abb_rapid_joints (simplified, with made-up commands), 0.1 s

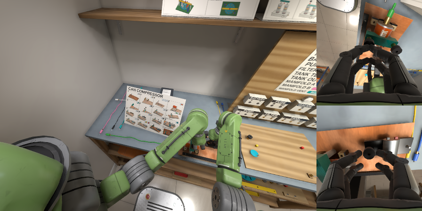R joints 6 -28 85 47 132 132 -141, 466 -241 72, 0 0 -100, -7 -100 0, 32, tips 19 -24 147, 18 24 147, -18 24 146, -18 -24 146. L joints -42 -12 71 60 58 -134 -72, 406 -141 142, 7 -25 -97, 97 23 1, 0, tips 18 4 145, 18 -5 146, -18 -5 146, -18 5 146. Torso joints 764. Base. Camera 107 18 750, 65 15 -74, 23 -97 0
T_ROB_R: MoveAbsJ [6.4,-27.7,85.3,46.9,132.0,131.5,-140.5], v10, fine, tool0;
T_ROB_R: g_MoveTo 31.7;
T_ROB_R: Set_thumb [18.5,-23.9,146.9];
T_ROB_R: Set_index [18.4,23.8,146.9];
T_ROB_R: Set_middle [-18.4,23.6,146.5];
T_ROB_R: Set_ring [-18.4,-23.6,146.3];
T_ROB_L: MoveAbsJ [-41.6,-11.6,70.6,59.7,58.4,-134.3,-72.0], v10, fine, tool0;
T_ROB_L: g_MoveTo 0.0;
T_ROB_L: Set_thumb [18.4,4.3,145.4];
T_ROB_L: Set_index [18.4,-5.1,145.7];
T_ROB_L: Set_middle [-18.4,-5.0,145.7];
T_ROB_L: Set_ring [-18.4,5.0,145.7];
Set_torso [764.0];
Set_base [0.0,0.0,0.0];

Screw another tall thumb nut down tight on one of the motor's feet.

T_ROB_R: MoveAbsJ [6.8,-27.2,85.1,46.8,131.8,132.0,-148.2], v30, fine, tool0;
T_ROB_R: g_MoveTo 31.6;
T_ROB_R: Set_thumb [18.5,-24.5,146.9];
T_ROB_R: Set_index [18.4,24.5,147.0];
T_ROB_R: Set_middle [-18.4,23.0,146.8];
T_ROB_R: Set_ring [-18.4,-23.6,147.0];
T_ROB_L: MoveAbsJ [-41.4,-11.9,69.3,60.2,57.9,-132.9,-73.1], v80, fine, tool0;
T_ROB_L: Set_thumb [18.4,-12.7,137.0];
T_ROB_L: Set_index [18.4,21.8,131.4];
T_ROB_L: Set_middle [-18.4,18.7,131.7];
T_ROB_L: Set_ring [-18.4,-18.7,131.7];
Set_torso [762.4];
